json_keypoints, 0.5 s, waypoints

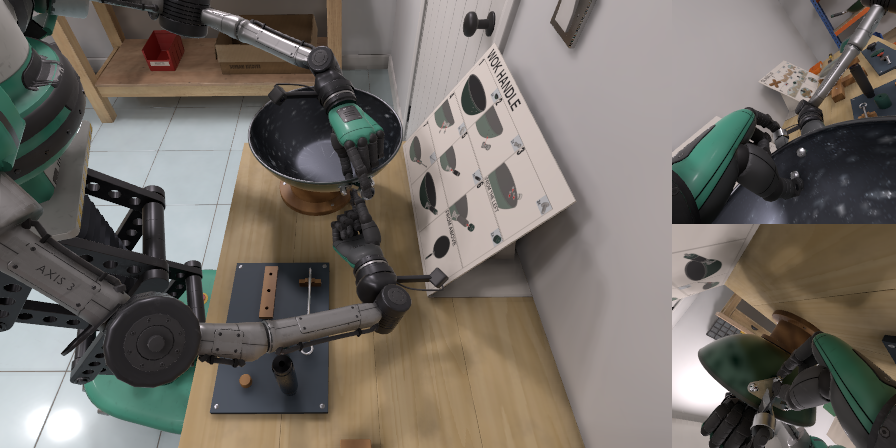R 513 -142 110, 4 83 56, -3 56 -83, 0, tips 16 37 124, 16 57 126, 7 45 62, -10 43 56, -22 42 51. L 516 -145 144, 4 -50 -87, -7 86 -50, 44, tips 15 -9 124, 15 -92 125, 6 -45 63, -10 -43 56, -22 -42 51. Base. Camera 341 -603 646, 17 60 -78, 96 -29 -1
{"right": {"points": [508.4, -241.5, 43.4, 513.5, -147.6, 118.6, 513.0, -136.4, 102.0], "thumb": [15.7, 36.8, 124.0], "index": [15.9, 56.6, 125.9], "middle": [6.7, 45.4, 62.5], "ring": [-10.0, 43.4, 55.6], "little": [-21.8, 41.7, 50.8]}, "left": {"points": [510.7, -85.1, 248.2, 513.4, -117.1, 128.1, 518.0, -172.6, 160.3], "thumb": [15.2, -9.1, 124.3], "index": [15.3, -91.9, 125.5], "middle": [6.1, -45.0, 62.8], "ring": [-10.4, -42.6, 55.8], "little": [-21.9, -42.0, 50.8]}, "base": [0.0, 0.0, 0.000]}

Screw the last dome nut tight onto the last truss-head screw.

{"right": {"points": [509.6, -239.9, 44.3, 514.7, -147.6, 121.8, 514.0, -133.4, 100.8], "thumb": [9.5, 33.3, 124.0], "index": [21.4, 60.0, 126.0], "middle": [6.7, 44.9, 66.0], "ring": [-10.0, 42.2, 58.1], "little": [-21.4, 40.7, 53.2]}, "left": {"points": [510.9, -84.6, 246.1, 514.3, -123.9, 130.2, 518.3, -165.8, 154.8], "thumb": [16.7, -27.1, 123.3], "index": [15.9, -77.8, 126.4], "middle": [6.1, -44.3, 63.0], "ring": [-10.7, -42.9, 55.4], "little": [-21.2, -41.1, 51.2]}, "base": [-0.1, 0.1, 0.000]}
